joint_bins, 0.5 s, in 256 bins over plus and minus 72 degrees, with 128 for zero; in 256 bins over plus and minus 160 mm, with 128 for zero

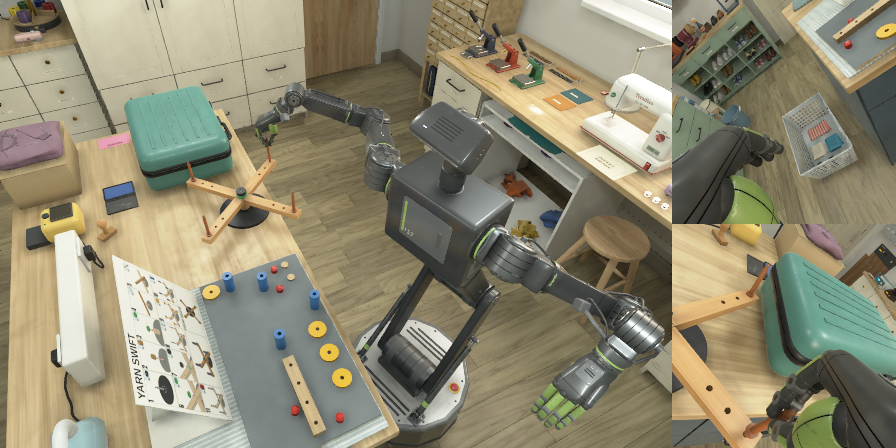R joints 104 136 -80 96 79 -71 3, 107 -725 162, 2 -2 -100, 70 -72 3, 0, tips 15 39 124, 24 51 125, 6 55 125, -10 43 56, -22 42 51. L joints 126 129 -81 127 101 -97 -9, 199 474 206, 0 1 -100, -98 17 0, 96, tips 15 12 123, 21 -106 124, 4 -106 125, -13 -107 122, -28 -104 102. Torso joints 454. Base. Camera 814 460 1150, -46 -52 -72, -75 66 0

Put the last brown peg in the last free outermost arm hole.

129 128 125 127 127 130 127 0 128 128 128 128 128 128 128 128 128 128 128 128 128 128 128 128 128 128 128 128 128 128 255 128 128 128 128 128 128 128 128 128 128 128 128 128 128 128 128 128 128 128
